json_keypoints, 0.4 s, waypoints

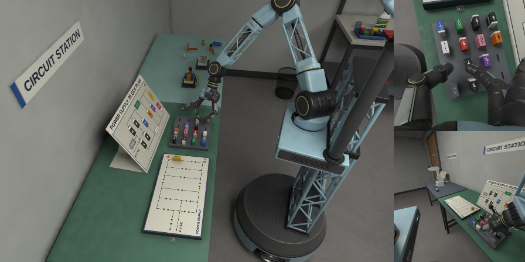R 598 6 81, 7 55 -83, 100 -3 6, 24, tips 0 -24 176, 30 123 159, 0 23 178, -30 125 157. Camera 243 1141 1127, 23 -68 -70, -94 -35 2
{"arm": {"points": [589.3, -59.4, 181.1, 575.9, 6.9, 79.7, 619.5, 5.5, 82.4], "thumb": [0.0, -24.4, 175.7], "index": [30.3, 122.9, 158.7], "middle": [0.0, 22.7, 177.8], "ring": [-30.3, 124.7, 156.9]}}

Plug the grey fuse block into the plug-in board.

{"arm": {"points": [599.5, -124.7, 163.0, 569.4, -61.4, 63.2, 612.6, -52.7, 65.4], "thumb": [0.0, -23.9, 175.6], "index": [30.3, 125.4, 156.3], "middle": [0.0, 22.7, 177.7], "ring": [-30.3, 124.6, 157.0]}}
